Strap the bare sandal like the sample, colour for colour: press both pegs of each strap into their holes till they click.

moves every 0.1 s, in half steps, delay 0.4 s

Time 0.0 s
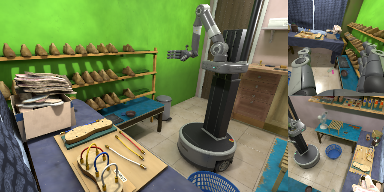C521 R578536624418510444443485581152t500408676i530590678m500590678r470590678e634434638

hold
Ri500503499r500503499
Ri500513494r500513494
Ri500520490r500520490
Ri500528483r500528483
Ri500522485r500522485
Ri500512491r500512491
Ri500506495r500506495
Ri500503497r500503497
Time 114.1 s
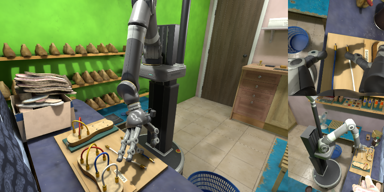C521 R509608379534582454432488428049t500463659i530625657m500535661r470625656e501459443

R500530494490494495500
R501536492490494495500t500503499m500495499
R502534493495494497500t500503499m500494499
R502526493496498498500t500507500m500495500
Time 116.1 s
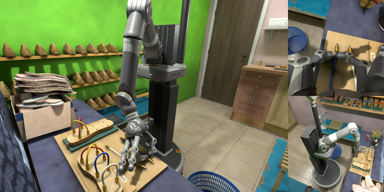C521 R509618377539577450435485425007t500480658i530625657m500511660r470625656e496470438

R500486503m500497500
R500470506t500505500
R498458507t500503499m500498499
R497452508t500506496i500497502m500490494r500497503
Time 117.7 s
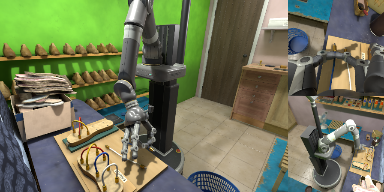C521 R508604379539577450435485425000t500486659i530607670m500506662r470607670e497458445

R492484507i500496501
R488470511i500497501r500497501
R483460514
R477448520
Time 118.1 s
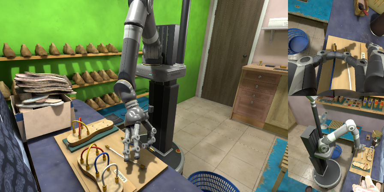C521 R508604379539577450435485425000t500486659i530598675m500506662r470598675e497458445

R471436525
R467428526503502497500
R466426527508506493500
R467434526514512488500
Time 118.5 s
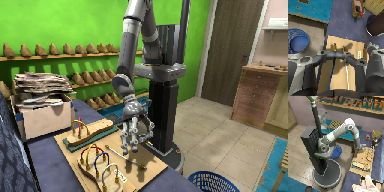C521 R505597382539577450435484426000t500486659i530594676m500506662r470595676e496453449

R467446523518516484500
R469458519525520480500
R472468517530526476500
R475480514536532474500
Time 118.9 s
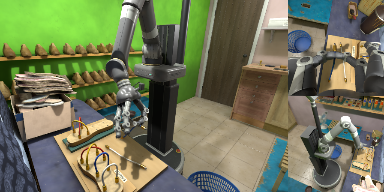C521 R498581388539578451432489428000t500486659i530594676m500506662r470595676e496442460

R476492513540534473500e507512478
R475496511542536472500e505520472
R477498510543538473500
R475498511544538475500
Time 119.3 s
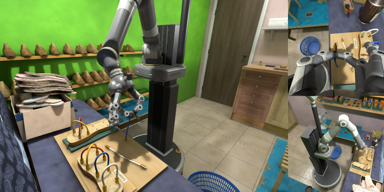C521 R492573392544580459420514442000t500486659i530594676m500506662r470595676e497437466

R477498510546538476500
R477500510545538479500
R478500511547538480500
R476500513548536482500
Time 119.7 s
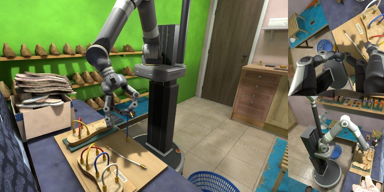C521 R486572395551581472414545476000t500486659i530594676m500506662r470595676e498441461

R476502513548536485500
R478502511549536486500
R478500511549536486500
R475502511549536489500
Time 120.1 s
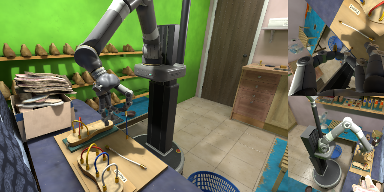C521 R481571398558580485422559520000t500486659i530594676m500506662r470595676e497447455

R477502510550534491500
R478502511552534492500
R478504511550532493500e488548471
R479510510546528495500
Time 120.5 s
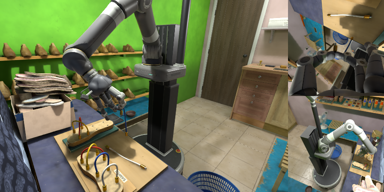C521 R476571401563577498440551561000t500486659i530594676m500506662r470595676e495454448

R483516507539524495500
R484522509531520496500
R484528509524516497500
R482532510517510498500
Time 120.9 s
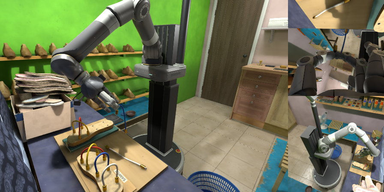C521 R471572404569572510462524589000t500486659i530594676m500506662r470595676e492464442

R478534511510506499500
R473534515
R468532518
R460530521
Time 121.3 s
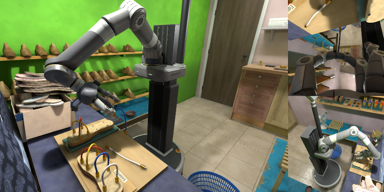C521 R468577405572568516475503597000t500486659i530594676m500506662r470595676e488474438

R453526525
R450524528501500502500
R447522528
R446522529
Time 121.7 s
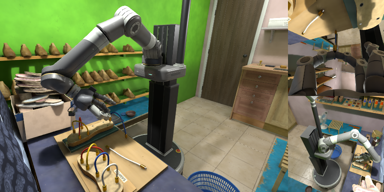C521 R461585409572567517477500597000t500486659i530594676m500506662r470595676e482481437

R447522528
R451522527
R459520523
R465518520
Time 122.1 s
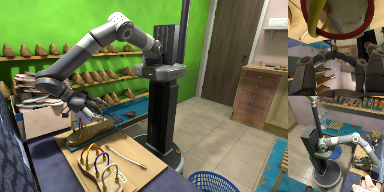C521 R450590415572567517477500597000t500486659i530594676m500506662r470595676e474486439

R469516516
R478514511
R485512508
R491506505
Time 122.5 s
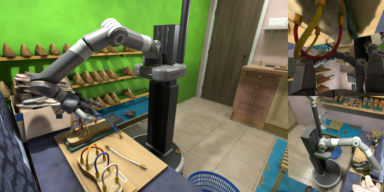C521 R440595421572567517477500597000t500486659i530594676m500506662r470595676e465492442

R495504504
hold
hold
hold
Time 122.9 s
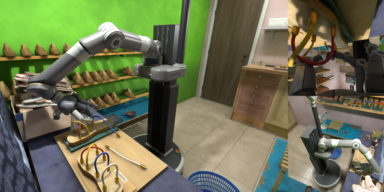C521 R435598423572567517477500597000t500486659i530594676m500506662r470595676e461496444

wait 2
R500502503
R500504506
R498506510
R499510511
R499512508
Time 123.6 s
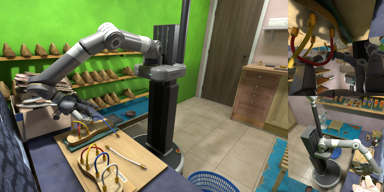C521 R435598423572567517477500597000t500486659i530594676m500506662r470595676e460497444

R498512504
R497510500
R497510497
R499510498
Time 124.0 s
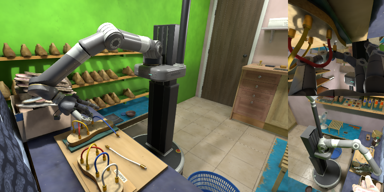C521 R435599425572567517477500597000t500486659i530594676m500506662r470595676e460497444

R500510500
R500508500
hold
hold
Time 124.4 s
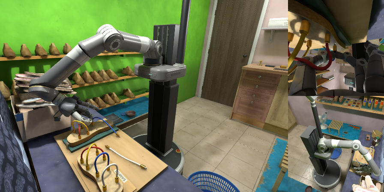C521 R434601425572567517477500597000t500486659i530594676m500506662r470595676e459499444

hold
hold
R503510500
R504516502
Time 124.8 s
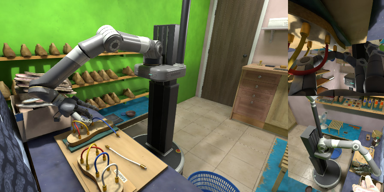C521 R434602425572567517477500597000t500486659i530594676m500506662r470595676e459499444

R504520502
R506524500e505518493
R506526500m500476483e503518495
R506524500e503518495
R507526505
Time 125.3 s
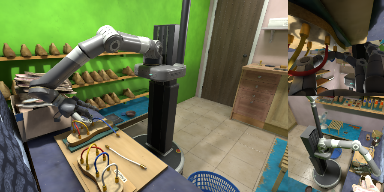C521 R434603425572567517477500597000t500486659i530594676m500506662r470595676e459500444

hold
R508516503
R508506503
R505498503
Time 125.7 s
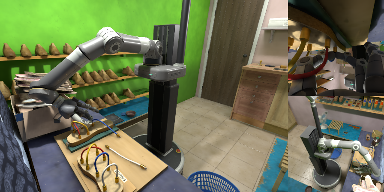C521 R434604425572567517477500597000t500486658i530594676m500506661r470595676e459502444

R501494502
R500496500
R500498500
hold
